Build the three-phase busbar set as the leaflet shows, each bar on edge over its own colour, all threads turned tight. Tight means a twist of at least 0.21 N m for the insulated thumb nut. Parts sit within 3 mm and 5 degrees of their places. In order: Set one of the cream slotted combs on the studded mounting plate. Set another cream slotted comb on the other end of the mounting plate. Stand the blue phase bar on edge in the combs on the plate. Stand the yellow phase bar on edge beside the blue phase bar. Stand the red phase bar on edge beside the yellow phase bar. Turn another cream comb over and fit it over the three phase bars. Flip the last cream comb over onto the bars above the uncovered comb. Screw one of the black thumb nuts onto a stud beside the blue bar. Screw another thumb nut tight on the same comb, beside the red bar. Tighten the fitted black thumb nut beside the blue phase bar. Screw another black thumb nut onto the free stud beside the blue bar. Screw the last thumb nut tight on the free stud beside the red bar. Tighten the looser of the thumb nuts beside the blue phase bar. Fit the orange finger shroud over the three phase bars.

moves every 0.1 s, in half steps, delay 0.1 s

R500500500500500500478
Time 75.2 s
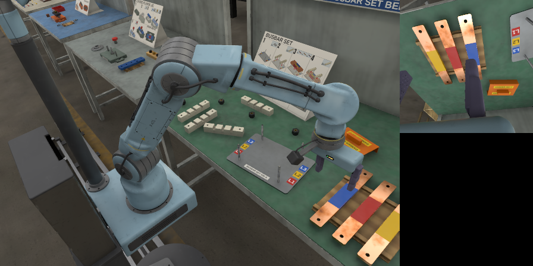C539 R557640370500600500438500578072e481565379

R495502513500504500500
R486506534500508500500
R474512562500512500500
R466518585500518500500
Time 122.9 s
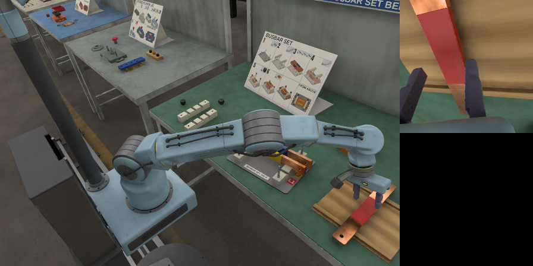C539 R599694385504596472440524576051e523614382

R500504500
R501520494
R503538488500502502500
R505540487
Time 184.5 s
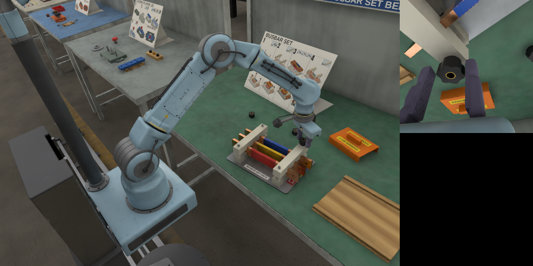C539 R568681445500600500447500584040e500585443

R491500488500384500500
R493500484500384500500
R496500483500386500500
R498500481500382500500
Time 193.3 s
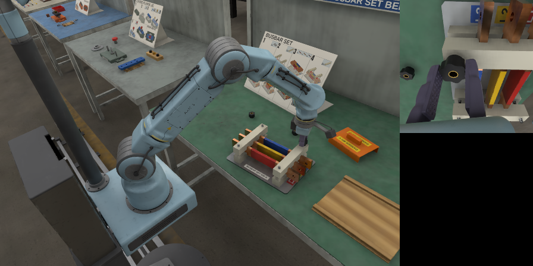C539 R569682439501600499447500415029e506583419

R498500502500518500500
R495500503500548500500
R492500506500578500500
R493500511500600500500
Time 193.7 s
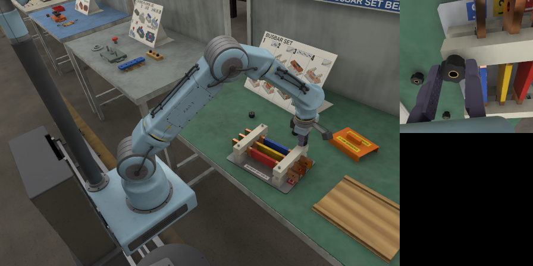C539 R568682439501600499428500430029e505582421

R495502513502612500500e487500550
R497502514502616500500
R501502515500618500500
R503502513500618500500
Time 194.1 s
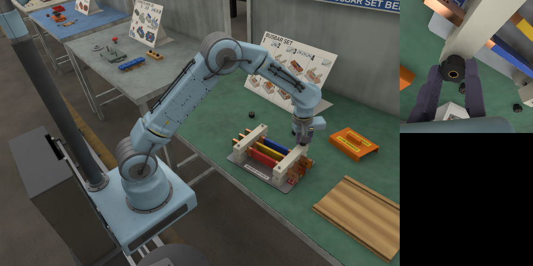C539 R567682442500600500402500518029e502583434

R508502512500618500500
R510502510500616500500
R513502507500618500500
R513502505500616500500e496526552
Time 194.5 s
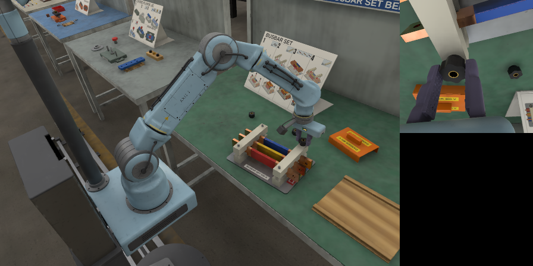C539 R569682445500600500442500581029e501585441

R514502501500616500500
R515502499500618500500
R513502495500618500500
R514502493500616500500
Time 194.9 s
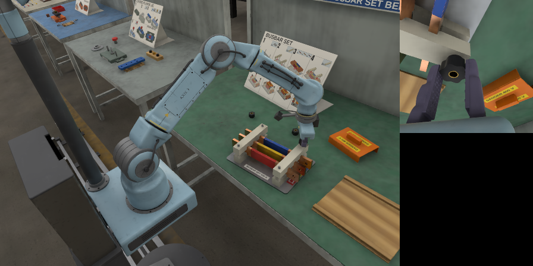C539 R572681445500600500525500597029e500591451

R510502490500618500500
R509502488500618500500e502540537
R505502485500618500500e502542537
R504502484500616500500e500540535
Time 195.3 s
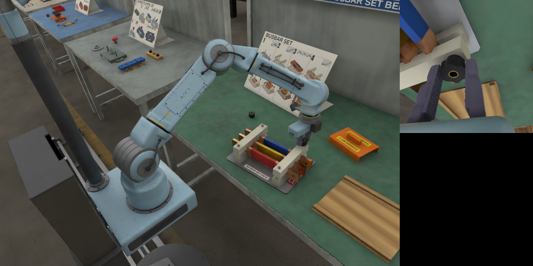C539 R574681443500600500595500532029e500601461

R500502484500618500500e501540533
R498502483500618500500e499540531
R493502484500618500500e497542530
R491502488500616500500e495542532
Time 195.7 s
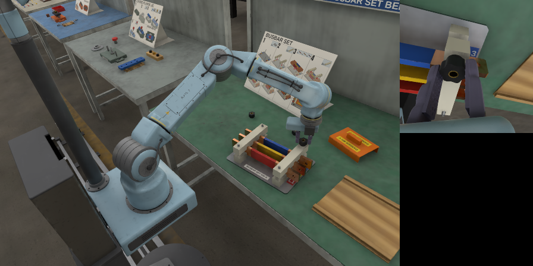C539 R574681440500600500585500447029e500609468

R488502489500616500500e495544532
R486502491500618500500e495546532
R485502495500616500500e493546529
R484502498500618500500e493552529
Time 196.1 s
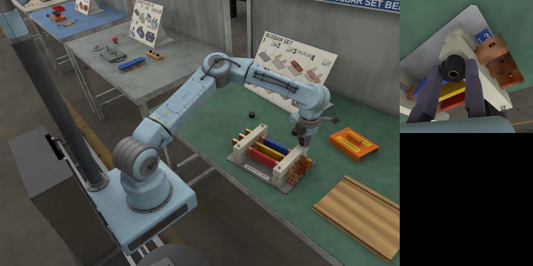C539 R572681439501600500524500403029e499617473

R485502501500606500500e494550525
R489502502500590500500
R491502502500562500500
R496502501500530500500
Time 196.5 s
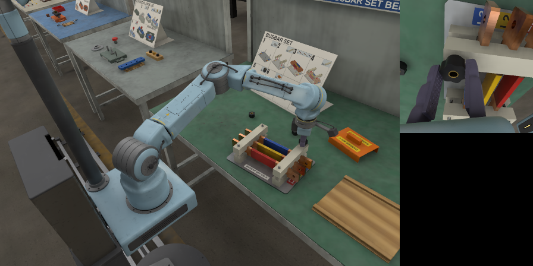C539 R569682439501600500450500414029e498628479

hold
hold
R500502500500500500511
R498502498
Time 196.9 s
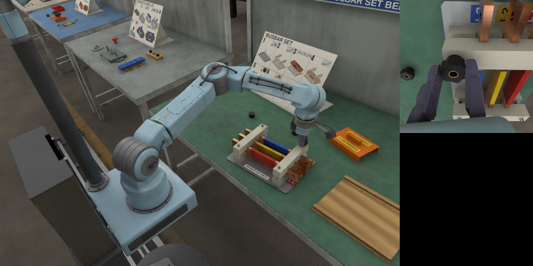C539 R569682439501600500446500416031e498628479

hold
hold
R500498500500494500500
R503498497500468500500
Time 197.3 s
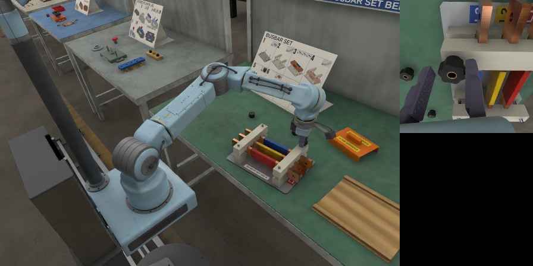C539 R569682439501600500448500415040e498628479

R506500493500436500500
R512500492500410500500
R517500498500392500500
R518498500500384500500e509456471
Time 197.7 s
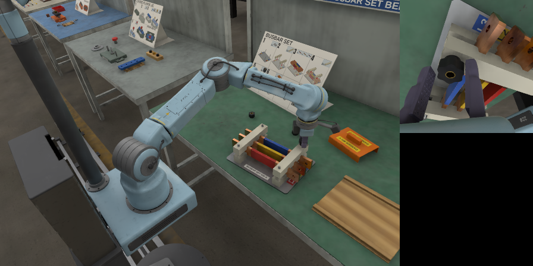C539 R571682438501600500508500400040e499619474

R516498504500384500500
R515500507500382500500
R513500513500384500500
R511500515498382500500
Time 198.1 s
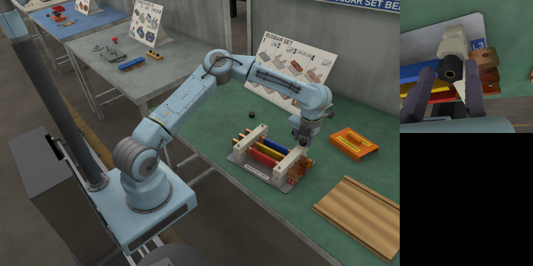C539 R574682439501600500575500434040e500612470

R507500516498382500500
R502498517500382502500e500466473
R498498518500384502500
R494500517500382500500
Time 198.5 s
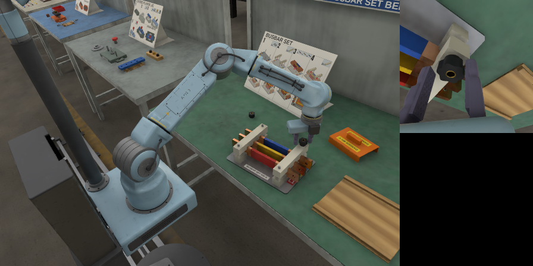C539 R575682443500600500597500526040e501602462

R493500515500382500500
R489500512500384500500
R485500511500384500500
R482500506500384500500e495468468
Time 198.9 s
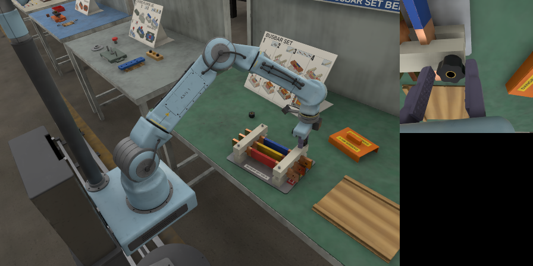C539 R573682446501600500541500591040e500593454

R483500504498384500500
R482500500498382500500
R482498496500384500500
R486500491500386502500
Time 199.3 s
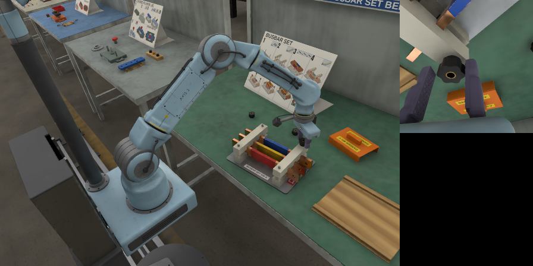C539 R569682446501600500466500594040e500588448

R488500489500384502500
R489500485500384500500
R491500484500384500500e504484456
R495500485500384500500
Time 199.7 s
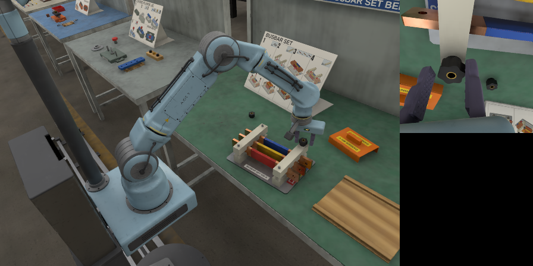C539 R567682443500600500403500524040e502583434

R500500484500384500500
R504498480500386500500
R508500483500384500500
R510500490500400500500
